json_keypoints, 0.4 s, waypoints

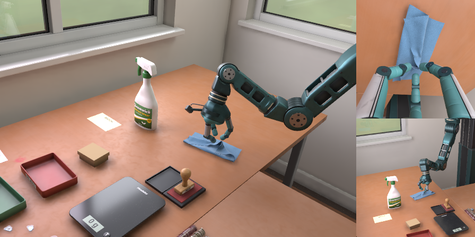R 442 211 57, 0 -29 -96, -2 -96 29, 20, tips 0 -19 152, 16 9 153, -15 9 153. Camera -121 1094 703, 56 -66 -49, -73 -68 7
{"arm": {"points": [441.2, 245.6, 172.2, 442.1, 230.4, 51.4, 441.4, 191.6, 63.1], "thumb": [0.0, -19.5, 152.4], "index": [15.9, 9.2, 152.9], "middle": [-15.4, 8.9, 153.0]}}

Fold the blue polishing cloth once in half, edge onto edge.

{"arm": {"points": [450.0, 265.1, 168.6, 448.2, 240.5, 50.5, 447.0, 217.3, 57.9], "thumb": [0.0, -11.3, 152.4], "index": [9.4, 5.3, 152.4], "middle": [-8.9, 5.0, 152.4]}}
